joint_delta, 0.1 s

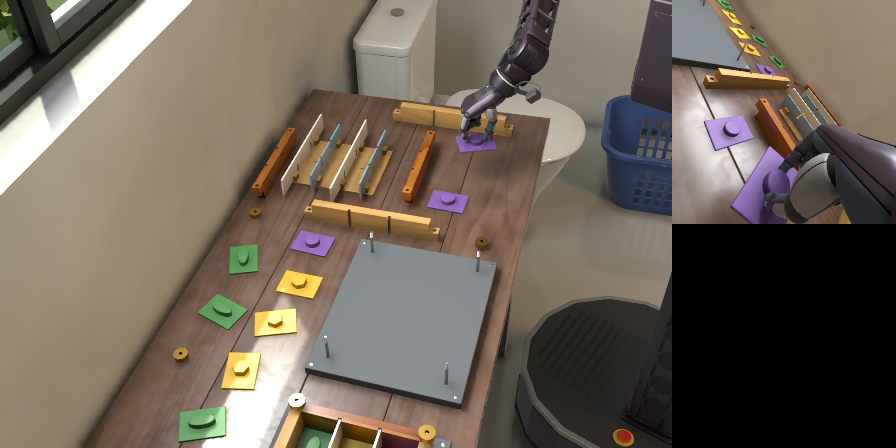R joints 88 5 -111 113 41 -60 81, 383 157 98, 0 1 -100, 71 71 1, 14, tips 13 21 104, 12 57 105, 5 37 53, -8 35 48, -18 35 44. Torso joints 692. Base. Camera -283 1332 1076, 51 -54 -67, -77 -63 -7

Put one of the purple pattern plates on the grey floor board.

R520504516510528494491486t501511498i501490497m500500500r500500500l500500500
